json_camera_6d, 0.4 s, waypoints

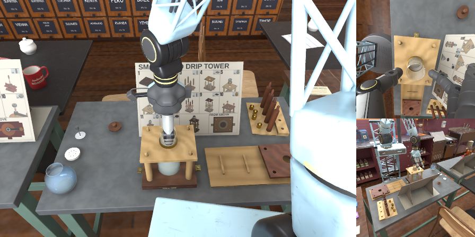R -31 27 722, -1 69 72, -8 -72 69, 64, tips 0 -45 176, 30 123 158, 0 43 178, -30 124 158. Camera 765, 1 -70 -71
{"arm": {"position": [-0.031, 0.027, 0.722], "rotation": [-0.997, 0.054, -0.059, -0.080, -0.722, 0.688], "gripper": 0.064, "thumb": [0.000, -0.045, 0.176], "index": [0.030, 0.123, 0.158], "middle": [0.000, 0.043, 0.178], "ring": [-0.030, 0.124, 0.158]}}

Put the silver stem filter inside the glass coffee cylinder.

{"arm": {"position": [-0.031, 0.010, 0.705], "rotation": [-0.997, 0.051, -0.062, -0.079, -0.710, 0.699], "gripper": 0.065, "thumb": [0.000, -0.045, 0.176], "index": [0.030, 0.125, 0.157], "middle": [0.000, 0.043, 0.178], "ring": [-0.030, 0.124, 0.158]}}
